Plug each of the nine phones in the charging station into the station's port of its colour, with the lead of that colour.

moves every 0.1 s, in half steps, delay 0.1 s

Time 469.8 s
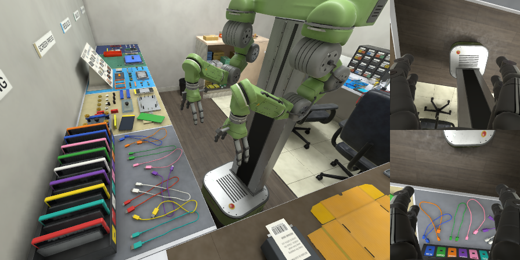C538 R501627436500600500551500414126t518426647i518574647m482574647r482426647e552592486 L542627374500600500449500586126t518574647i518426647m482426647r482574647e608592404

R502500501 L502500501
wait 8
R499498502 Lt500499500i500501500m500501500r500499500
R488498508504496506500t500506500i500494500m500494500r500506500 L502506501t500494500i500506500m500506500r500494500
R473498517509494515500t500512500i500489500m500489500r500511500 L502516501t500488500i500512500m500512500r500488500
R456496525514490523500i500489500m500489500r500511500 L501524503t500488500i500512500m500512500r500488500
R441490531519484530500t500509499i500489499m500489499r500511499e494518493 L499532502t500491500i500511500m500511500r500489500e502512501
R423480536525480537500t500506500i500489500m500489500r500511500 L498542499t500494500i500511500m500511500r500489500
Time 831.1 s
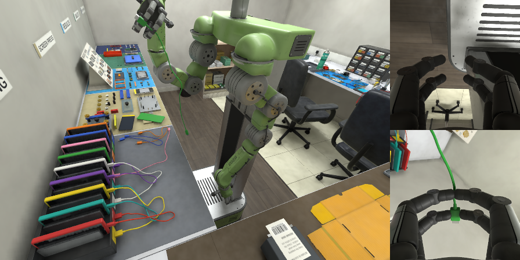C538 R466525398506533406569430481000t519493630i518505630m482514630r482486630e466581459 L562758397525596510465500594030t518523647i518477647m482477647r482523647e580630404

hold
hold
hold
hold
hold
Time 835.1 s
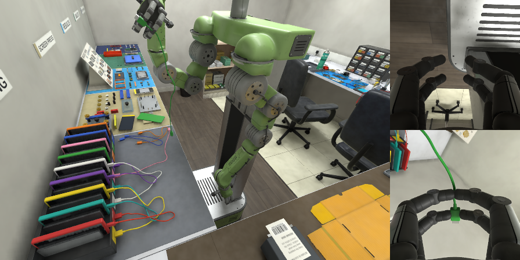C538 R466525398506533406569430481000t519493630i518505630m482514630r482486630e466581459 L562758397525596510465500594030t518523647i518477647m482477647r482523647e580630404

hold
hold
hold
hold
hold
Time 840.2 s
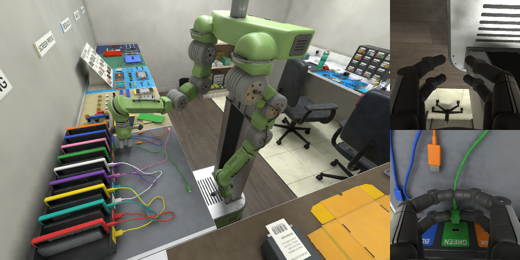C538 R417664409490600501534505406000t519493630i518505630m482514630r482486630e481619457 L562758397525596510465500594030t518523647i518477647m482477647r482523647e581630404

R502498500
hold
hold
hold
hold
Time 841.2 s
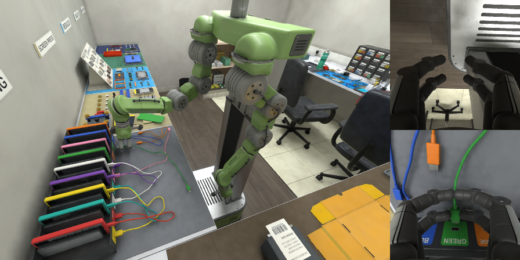C538 R417664409490599501534504406000t519493630i518505630m482514630r482486630e481619457 L562758397525596510465500594030t518523647i518477647m482477647r482523647e581630404

hold
R496498499
R492498498
R492498500
R492498500501500502500
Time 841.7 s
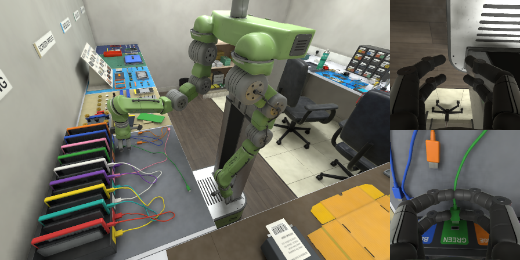C538 R417664408490599501534504406000t519493630i518505630m482514630r482486630e480619456 L562758397525596510465500594030t518523647i518477647m482477647r482523647e581630404

R492496498
R493496496500500502500
R492498498
R490500498
R490500498
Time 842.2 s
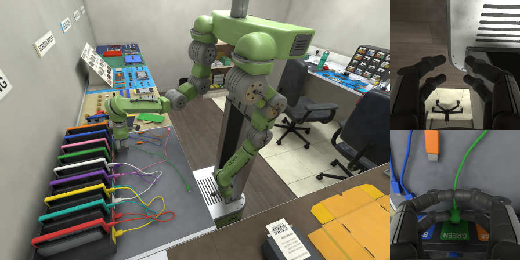C538 R414663408489599502534505406000t519493630i518505630m482514630r482486630e479618455 L562758397525596510465500594030t518523647i518477647m482477647r482523647e581630404

R492498498
R490498498
R488498497
R486498497
R484500496
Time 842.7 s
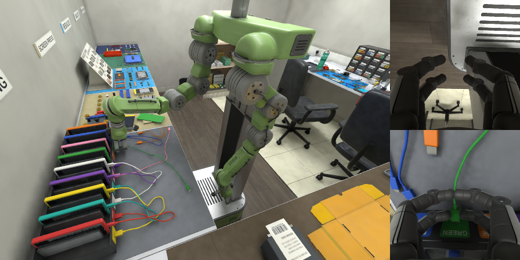C538 R412663407489599502534505406000t519493630i518505630m482514630r482486630e477618454 L562758397525596509465500594030t518523647i518477647m482477647r482523647e581630404

R485498494
R485498494
hold
R488500497
R490500498
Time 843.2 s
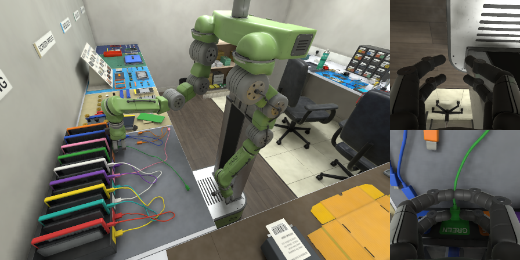C538 R411663407488599502534506406000t519493630i518505630m482514630r482486629e476617453 L563758397525596509465500594030t518523647i518477647m482477647r482523647e581630404

R494500499
R496500499
R498500500
hold
hold
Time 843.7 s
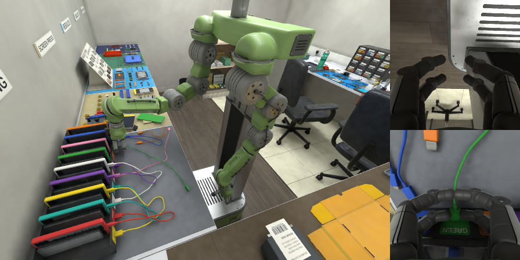C538 R411663407488599501534505406000t519493630i518505630m482514630r482486629e476617454 L562758397525596509465500594030t518523647i518477647m482477647r482523647e581630404

hold
hold
hold
hold
hold
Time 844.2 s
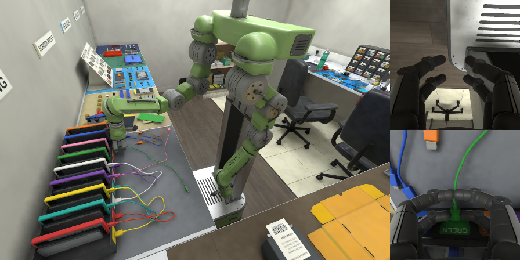C538 R411663407488599501534505406000t519493630i518505630m482514630r482486629e476617454 L562758397525596509465500594030t518523647i518477647m482477647r482523647e581630404

hold
hold
hold
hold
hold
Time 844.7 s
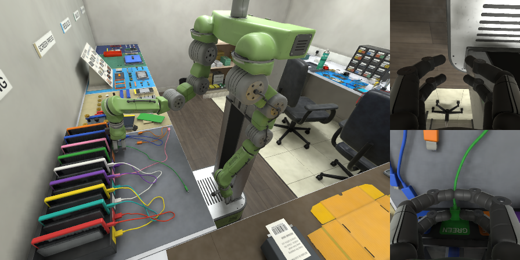C538 R411663407488599501534505406000t519493630i518505630m482514630r482486629e476617454 L562758397525596509465500594030t518523647i518477647m482477647r482523647e581630404

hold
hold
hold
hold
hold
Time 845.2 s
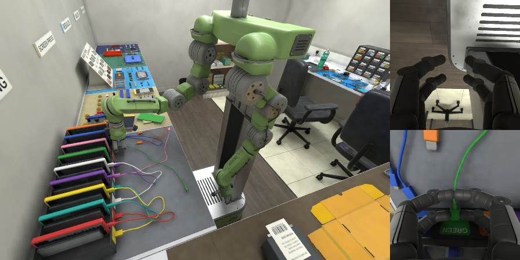C538 R411663407488599501534505406000t519493630i518505630m482514630r482486629e476617454 L562758397525596509465500594030t518523647i518477647m482477647r482523647e581630404

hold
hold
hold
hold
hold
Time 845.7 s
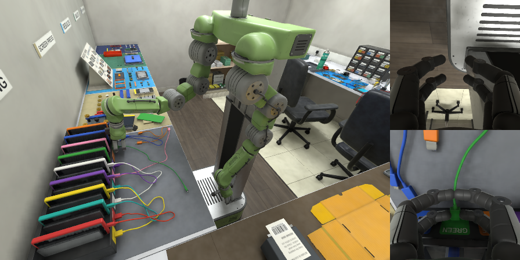C538 R411663407488599501534505406000t519493630i518505630m482514630r482486629e476617454 L562758397525596509465500594030t518523647i518477647m482477647r482523647e581630404

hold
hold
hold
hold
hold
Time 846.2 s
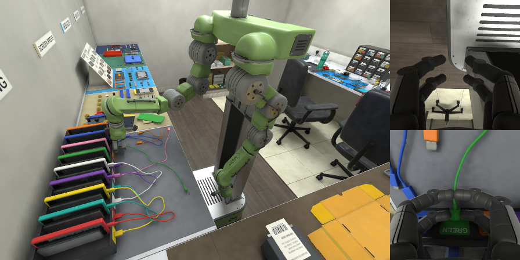C538 R411663407488599501534505406000t519493630i518505630m482514630r482486629e476617454 L562758397525596509465500594030t518523647i518477647m482477647r482523647e581630404

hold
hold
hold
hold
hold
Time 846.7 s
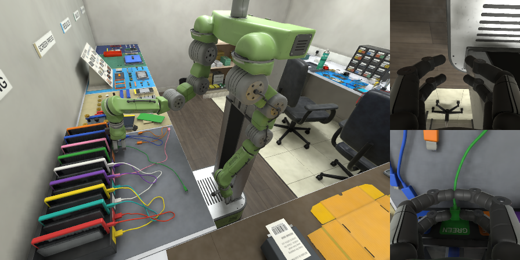C538 R411663407488599501534505406000t519493630i518505630m482514630r482486629e476617454 L562758397525596509465500594030t518523647i518477647m482477647r482523647e581630404

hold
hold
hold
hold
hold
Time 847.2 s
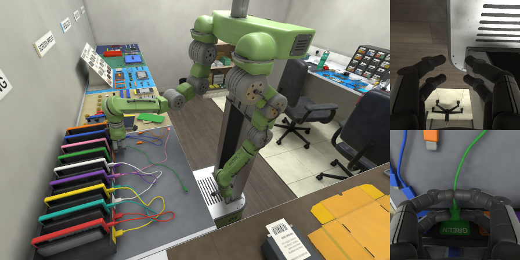C538 R411663407488599501534505406000t519493630i518505630m482514630r482486629e476617454 L562758397525596509465500594030t518523647i518477647m482477647r482523647e581630404

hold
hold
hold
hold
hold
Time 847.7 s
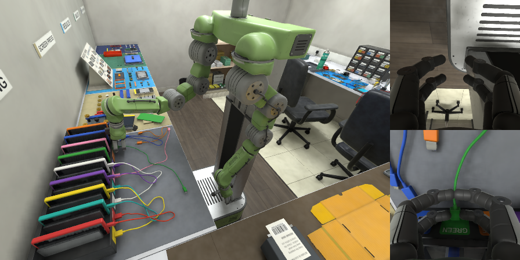C538 R411663407488599501534505406000t519493630i518505630m482514630r482486629e476617454 L562758397525596509465500594030t518523647i518477647m482477647r482523647e581630404

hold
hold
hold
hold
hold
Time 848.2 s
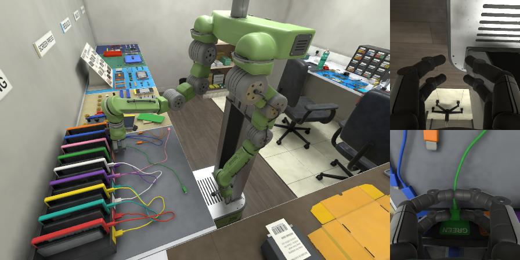C538 R411663407488599501534505406000t519493630i518505630m482514630r482486629e476617454 L562758397525596509465500594030t518523647i518477647m482477647r482523647e581630404

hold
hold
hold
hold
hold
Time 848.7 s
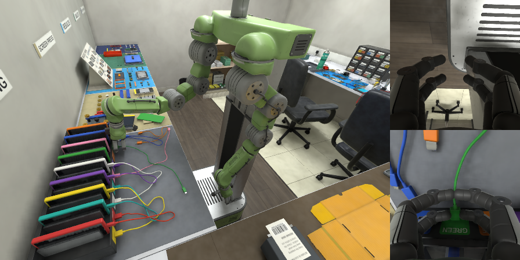C538 R411663407488599501534505406000t519493630i518505630m482514630r482486629e476617454 L562758397525596509465500594030t518523647i518477647m482477647r482523647e581630404

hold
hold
R500500500500500500500
hold
hold
hold
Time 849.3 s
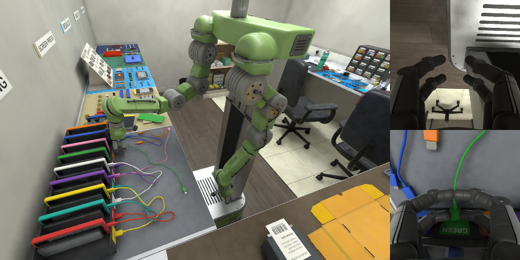C538 R411663407488599502534506406000t519493630i518505630m482514630r482486630e476617454 L562758397525596509465500594030t518523647i518477647m482477647r482523647e581630404

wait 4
Rt500517487i500475479m500474482r500525483
Rt500509491i500484487m500482488r500518489
Rt500496498i500502497m500496497r500504498
Rt500487500i500513500m500505500r500495501
R500502500t500487501i500517501m500507500r500493501
Rt500489501i500516502m500507501r500493501
Rt500496501i500507501m500504501
Ri500501500r500499500
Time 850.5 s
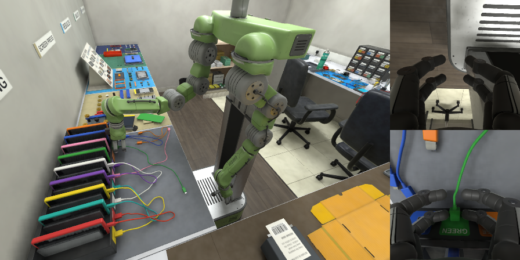C538 R411663407488599502534505406023t519480630i518519630m482519630r482481630e476617454 L562758397525596510465500594030t518523647i518477647m482477647r482523647e581630404

Rt500501500m500499500
Ri500499500m500499500r500501500
R504498501
hold
R503496503
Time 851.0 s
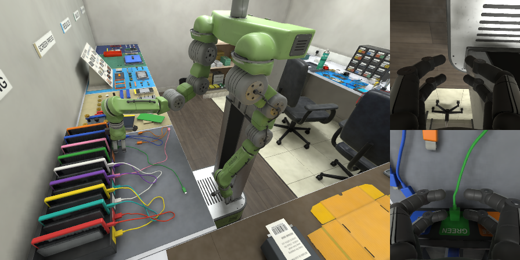C538 R411663407488599502534505406025t519480630i518520630m482520631r482480630e476617454 L562758397525596510465500594030t518523647i518477647m482477647r482523647e581630404

R503490503
R507484504
R518478511500502498500
R534474521499506498500
R557482535497508495500
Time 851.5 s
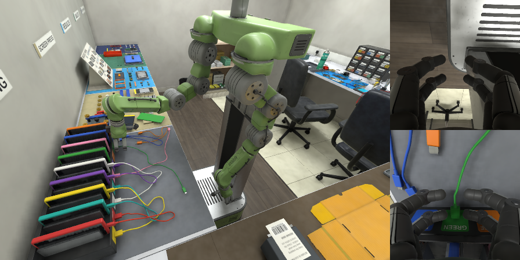C538 R413660408489599502533505406024t519480630i518520630m482520631r482480630e478617454 L562758397525596510465500594030t518523647i518477647m482477647r482523647e581630404

R577492546498510493500
R584500551498512491500
R576502549498512491500
R557502538498510493500
R536502523499506496500
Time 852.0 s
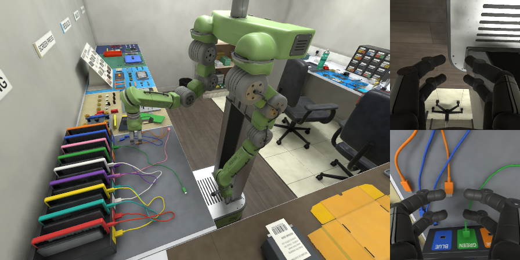C538 R432658419494600499525501403024t519480630i518520630m482520631r482480630e492618466 L562758397525596510465500594030t518523647i518477647m482477647r482523647e581630404

R516502510
R505502503500502498500
hold
hold
hold
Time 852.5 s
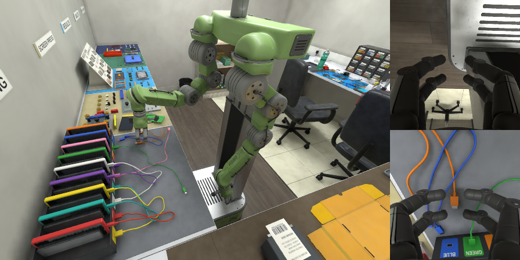C538 R437658422495600499521500402024t519480630i518520630m482520631r482480630e496618470 L562758397525596510465500594030t518523647i518477647m482477647r482523647e581630404

hold
R500500502
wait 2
R500500500500500498500
R500502500502500492500
R498504501504500484500
R496506499507500471500
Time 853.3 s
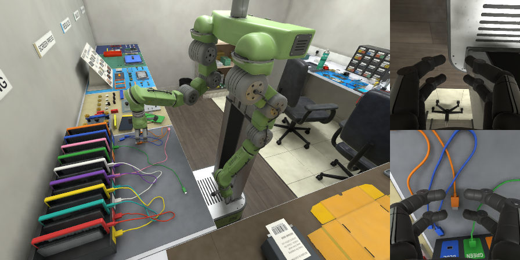C538 R437659422500600500521500402024t519480630i518520630m482520631r482480630e495617469 L562758397525596509465500594030t518523647i518477647m482477647r482523647e581630404

R496508499508500461500
R496510499508500457500
R498514501510500459500
R500520502508502467500
R500526502504502476500
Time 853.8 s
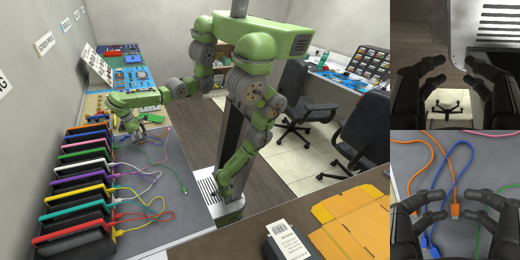C538 R436662422534594508521500402024t519480630i518520630m482520631r482480630e480604461 L562758397525596510465500594030t518523647i518477647m482477647r482523647e581630404

R501524502
R501518502500500498500
R504510501
hold
R502500500
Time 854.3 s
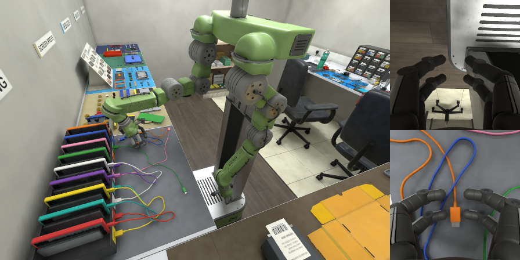C538 R437667422542590509521500402024t519480630i518520630m482520631r482480630e475604458 L562758397525596509465500594030t518523647i518477647m482477647r482523647e581630404

hold
Rt500502500i500498500m500497500r500503500
Rt500504500i500495500m500495500r500505500
Rt500504500
Rt500504500i500495500m500495500r500505500
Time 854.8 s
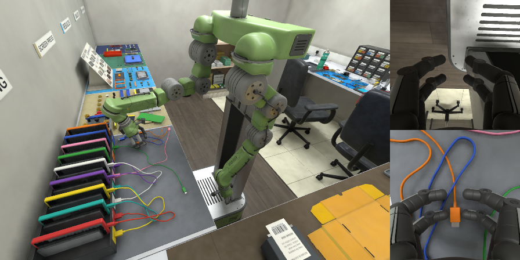C538 R437667422541591509521500402019t519482630i518518630m482517631r482483630e475604459 L562758397525596510465500594030t518523647i518477647m482477647r482523647e581630404

Rt500503500i500495500m500495500r500505500
Rt500503500i500495500m500499500r500500501
Rt500503500i500495500m500501500r500499500
Rt500503500i500495500
Rt500504500i500495500
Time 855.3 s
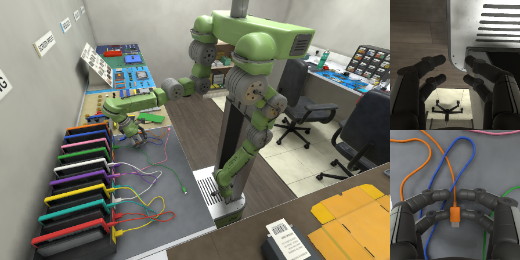C538 R437667422541591509521500402008t519487630i518511630m482515631r482484631e475604459 L562758397525596510465500594030t518523647i518477647m482477647r482523647e581630404

Rt500504500i500495500
Rt500504500i500495500
Rt500503500i500495500
Rt500503500i500495500
Rt500504500i500495500
Ri500495499
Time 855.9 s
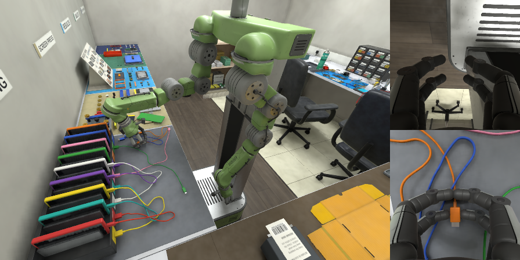C538 R437667422541591509521500402000t519492632i518505632m482516631r482484631e475604459 L562758397525596510465500594030t518523647i518477647m482477647r482523647e581630404

Rt500505499
Rt500506499
Rt500506498
Rt500507498
Rt500504496i500492495m500496498r500504498
Rt500510492i500483488m500487493r500513493
Rt500516486i500474479m500478486r500522486
R498496500t500519483i500470473m500474482r500526482
R494490499
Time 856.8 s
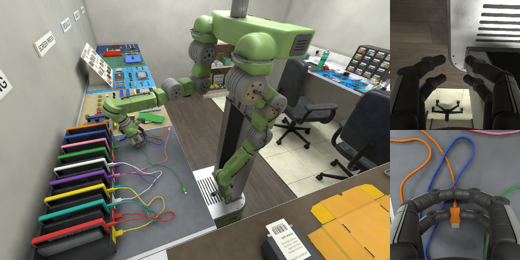C538 R437667422541591509521500402000t519495632i518505632m482514630r482486630e475604459 L562758397525596510465500594030t518523647i518477647m482477647r482523647e581630404

R483488494i500471474
R474490489i500471475
R470498489
R470504489
R479508493
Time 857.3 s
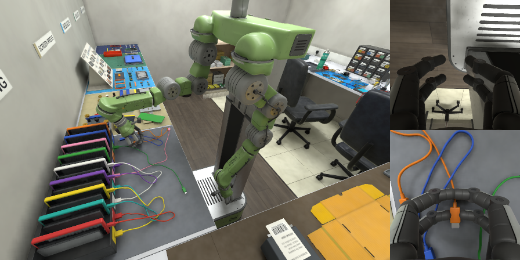C538 R431665420542590509521500402000t519495631i518504632m482514630r482486630e470602456 L562758397525596509465500594030t518523647i518477647m482477647r482523647e581630404

R488508497
hold
hold
hold
hold
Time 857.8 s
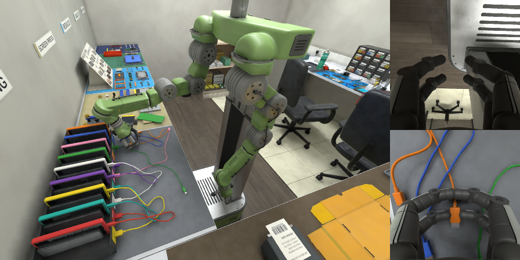C538 R428667419542590509521500402000t519495631i518504632m482514630r482486630e467603454 L562758397525596510465500594030t518523647i518477647m482477647r482523647e581630404

Rt499518485
Rt499511490i500480483m500481488r500519488
Rt499496497i500499494m500495496r500506496
Rt500486500i500514499m500505501r500495501
Rt500486501i500516500m500507501r500494501
Rm500507502r500493502
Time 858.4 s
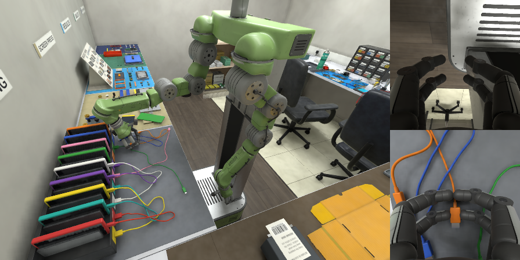C538 R428667419541591509521500402006t518487630i518509629m482516630r482484630e467603454 L562758397525596510465500594030t518523647i518477647m482477647r482523647e581630404

Rt500496500m500505501r500496501
Rm500501500r500499500
R502498500
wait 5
R500496500
R498488500
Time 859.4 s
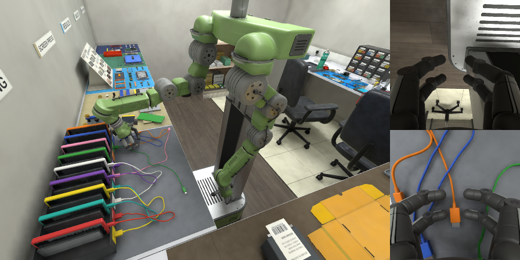C538 R428666419541591509521500402024t518480631i518520631m482520631r482480631e467603454 L562758397525596510465500594030t518523647i518477647m482477647r482523647e581630404

R496482501500500502500
R498476501498500510500
R500476500496500517500
R506484501493500529500
R510496502492500539500e572542532
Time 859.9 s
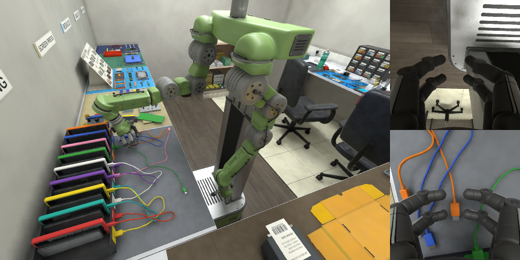C538 R427662418535593507521500402024t518480631i518520631m482520631r482480631e470602456 L562758397525596510465500594030t518523647i518477647m482477647r482523647e581630404

R514502503492500543500
R512502503492500541500
R507502504492500531500
R506500501495500519500
R502500500498500510500
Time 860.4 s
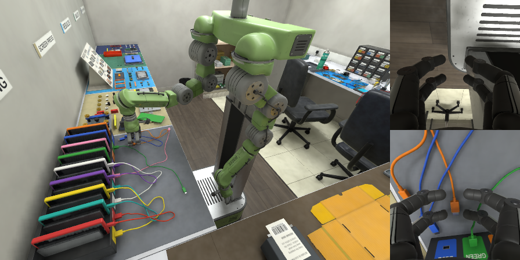C538 R428662419500600500521500402024t518480631i518520631m482520631r482480631e488615465 L562758397525596509465500594030t518523647i518477647m482477647r482523647e581630404

hold
hold
hold
R500508502500496498500
R498518501501492496500
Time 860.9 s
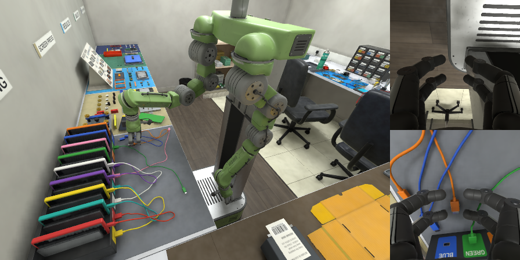C538 R428662419496600499521500402024t518480631i518520631m482520631r482480631e490616466 L562758397525596510465500594030t518523647i518477647m482477647r482523647e581630404

R498528501501492496500
R498530501500492498500
R498522501
R500514502
hold
